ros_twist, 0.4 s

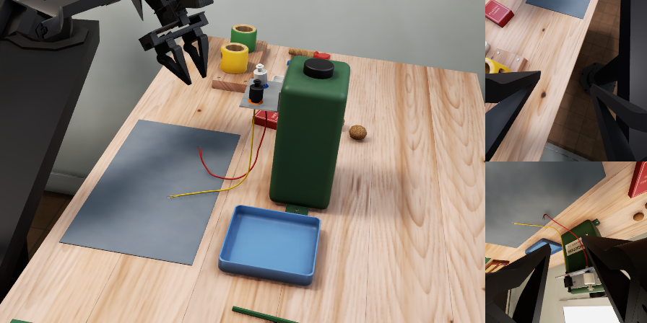R 462 -113 164, 49 -37 -79, 62 78 2, 41. L 362 255 141, 11 -59 -80, -98 6 -17, 66. Camera 474 -1377 743, 6 85 -52, 100 -2 8

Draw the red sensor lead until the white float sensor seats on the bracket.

right_twist: {linear: {x: 0.072, y: -0.036, z: -0.041}, angular: {x: -0.49, y: -0.32, z: 0.11}}
right_gripper: {position: 0.038}
left_twist: {linear: {x: 0.000, y: 0.000, z: 0.000}, angular: {x: 0.00, y: 0.00, z: 0.00}}
left_gripper: {position: 0.066}
